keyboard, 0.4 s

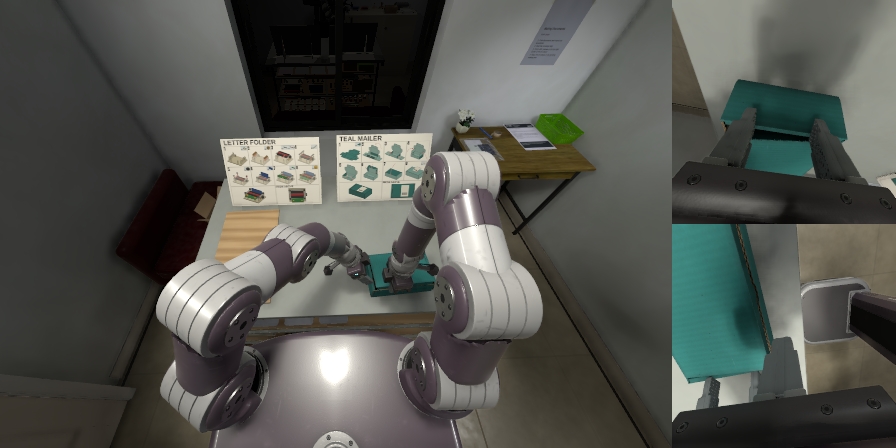R 185 741 306, 2 100 -4, 11 -4 -99, 0. L 109 793 387, 48 88 5, -10 0 99, 60. Base. Camera 865, 0 80 61, 100 0 0

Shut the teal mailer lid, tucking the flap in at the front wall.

R> a2 f31 w2 i10
